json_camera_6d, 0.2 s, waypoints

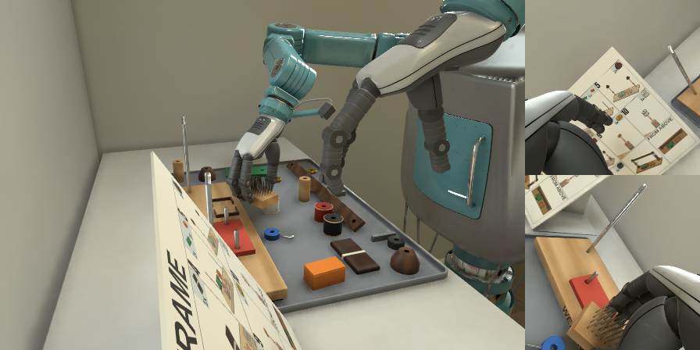R -9 30 702, 1 93 37, -73 26 -64, 35, tips 15 21 124, 21 71 125, 4 72 126. L 118 -7 359, 1 93 37, 96 -11 26, 96, tips 15 12 123, 21 -106 124, 4 -106 125. Base. Camera 384, -1 -93 -37
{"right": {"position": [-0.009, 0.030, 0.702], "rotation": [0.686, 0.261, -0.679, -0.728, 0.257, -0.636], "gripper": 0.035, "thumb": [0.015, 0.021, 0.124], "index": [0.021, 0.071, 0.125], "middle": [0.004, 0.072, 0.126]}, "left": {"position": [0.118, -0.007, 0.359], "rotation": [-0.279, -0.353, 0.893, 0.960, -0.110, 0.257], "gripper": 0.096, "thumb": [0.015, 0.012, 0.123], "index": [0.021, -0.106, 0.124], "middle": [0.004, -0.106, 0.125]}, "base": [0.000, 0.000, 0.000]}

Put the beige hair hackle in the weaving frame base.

{"right": {"position": [-0.034, 0.023, 0.722], "rotation": [0.556, 0.302, -0.774, -0.831, 0.218, -0.512], "gripper": 0.020, "thumb": [0.016, 0.035, 0.121], "index": [0.021, 0.062, 0.123], "middle": [0.004, 0.066, 0.124]}, "left": {"position": [0.118, -0.006, 0.359], "rotation": [-0.279, -0.353, 0.893, 0.960, -0.111, 0.256], "gripper": 0.096, "thumb": [0.015, 0.012, 0.123], "index": [0.021, -0.106, 0.124], "middle": [0.004, -0.106, 0.125]}, "base": [0.000, 0.000, 0.000]}
